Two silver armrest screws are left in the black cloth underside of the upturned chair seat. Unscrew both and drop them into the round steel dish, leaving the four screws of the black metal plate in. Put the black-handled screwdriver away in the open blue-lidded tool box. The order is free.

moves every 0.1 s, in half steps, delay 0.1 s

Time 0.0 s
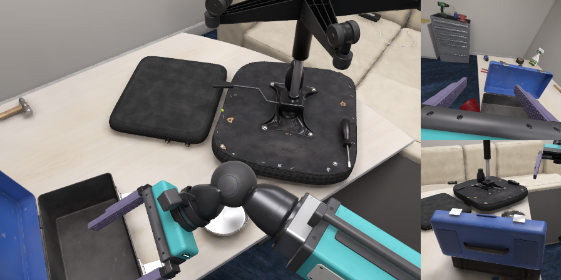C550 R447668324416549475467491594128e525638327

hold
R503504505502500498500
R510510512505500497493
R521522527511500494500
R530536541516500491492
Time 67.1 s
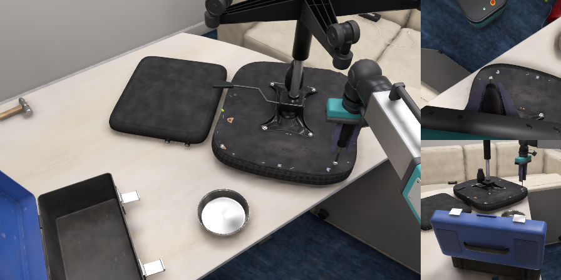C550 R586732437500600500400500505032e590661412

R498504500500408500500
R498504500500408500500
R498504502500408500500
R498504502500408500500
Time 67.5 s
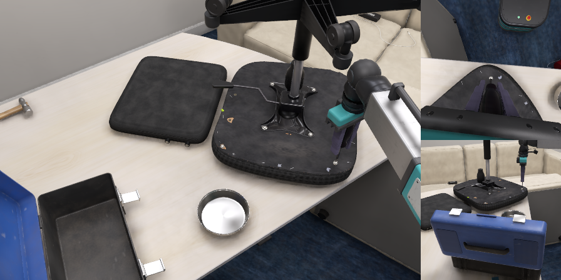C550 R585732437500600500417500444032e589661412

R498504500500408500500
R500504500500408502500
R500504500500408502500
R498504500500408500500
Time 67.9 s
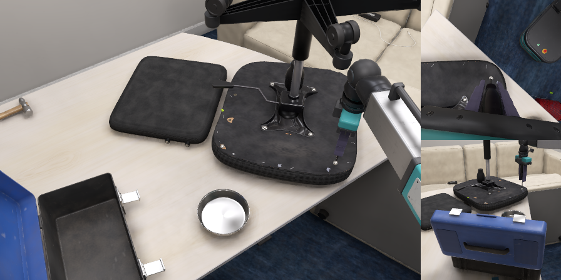C550 R585732437500600500469500405032e589661412

R498504500500408500500
R500504500500408500500
R500504500500408500500
R500504500500410500500
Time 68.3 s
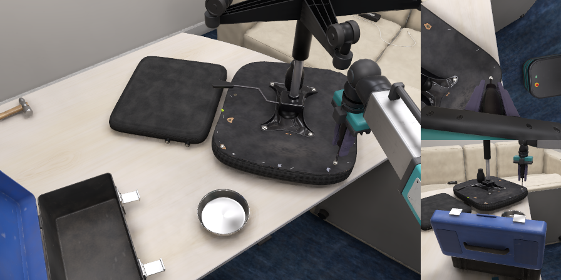C550 R585732437500600500534500406032e589661412

R498504500500410500500
R500504500500408500500
R500504500500408500500
R500504500500408500500
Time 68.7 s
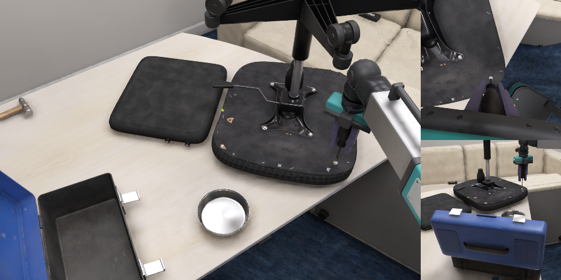C550 R585732437500600500580500439032e589661412

R500504500500414500500
R500500500500446500500
R500496500500486500500
R500496500500532500500
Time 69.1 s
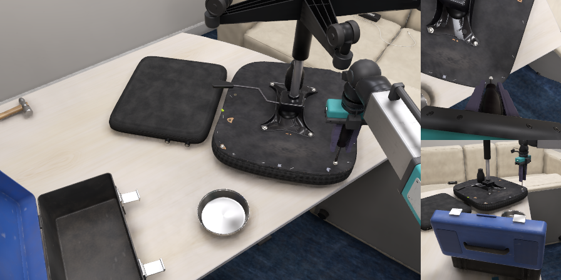C550 R585732436500600500600500491032e589661412

R500496500500570500500
R500498500500588500500
R500500502500592500500
R500500502500592500500
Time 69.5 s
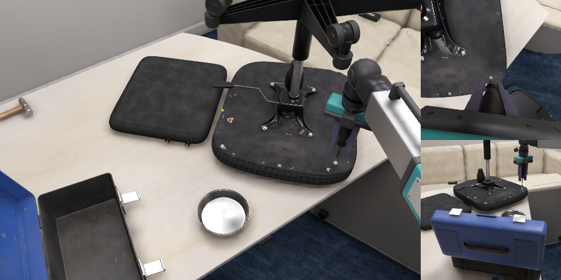C550 R585732436500600500583500445032e589661412

R500500500500592500500
R500500500500592500500
R500500500500592500500
R500500500500592500500
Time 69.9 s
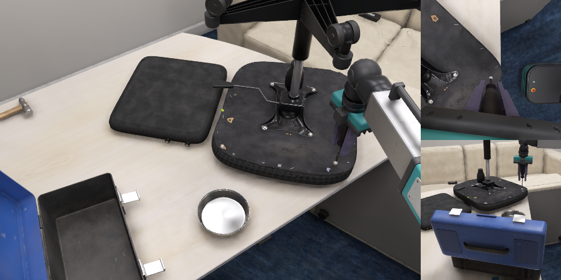C550 R585732437500600500530500405032e589661412

R500500500500592500500
R500500500500592500500
R500498500500592500500
R500498500500592500500
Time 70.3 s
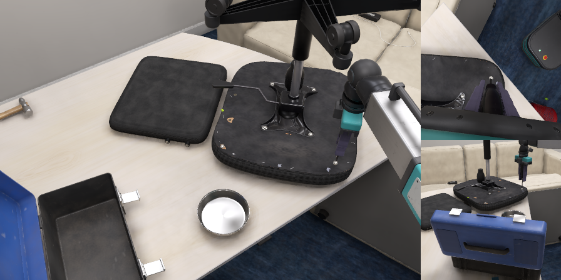C550 R585732437500600500464500407032e589661412

R500500500498592500500
R500500500498592500500
R500500500500592500500
R500500500500592500500
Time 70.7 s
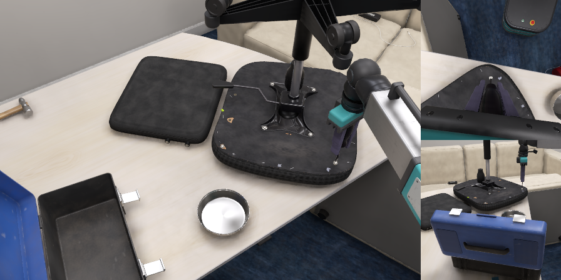C550 R585732437500600500414500449032e589661412

R500500500500594500500
R500500500500590500500
R500502500500562500500
R500504500500526502500
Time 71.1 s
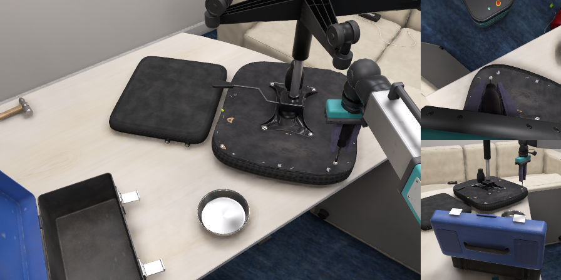C550 R585732437500600500401500511032e589661412

hold
R500504502502500500500
hold
hold
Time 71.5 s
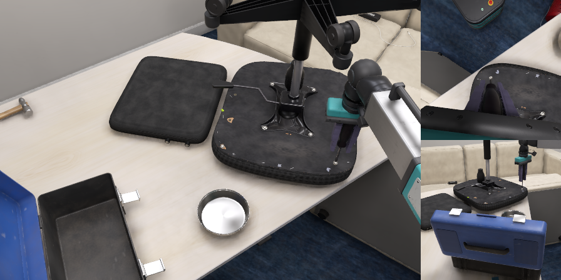C550 R585732437500600500401500517032e590661412

hold
R500500502
R500498502500506500500
R500496500500536500500
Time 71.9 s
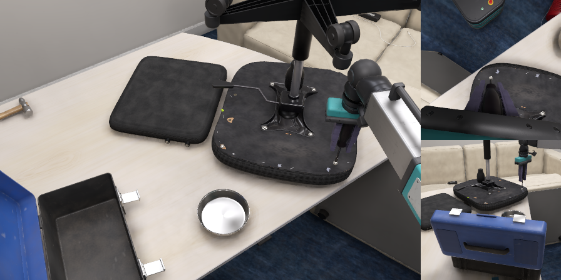C550 R585732437500600500402500518032e589661412

R500496498500570500500
R500498498500588500500
R500500500500592500500
R500500500500592500500
